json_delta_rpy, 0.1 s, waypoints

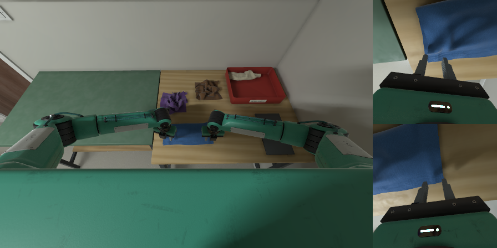R 467 -136 43, 2 0 -100, 0 -100 0, 35. L 472 110 47, -2 1 -100, -29 -96 0, 36. Base. Head 0 60. Camera 122 0 815, 50 0 -87, 0 -100 0

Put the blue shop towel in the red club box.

{"right": {"position": {"x": -1.2, "y": 0.0, "z": 7.2}, "rotation": {"roll": 0.3, "pitch": 0.8, "yaw": 0.2}}, "left": {"position": {"x": 7.0, "y": -1.1, "z": 9.2}, "rotation": {"roll": 0.0, "pitch": 0.6, "yaw": -7.5}}, "base": {"forward": -0.8, "left": 0.6, "turn_left": 0.0}, "head": {"pan": 0.1, "tilt": 0.0}}
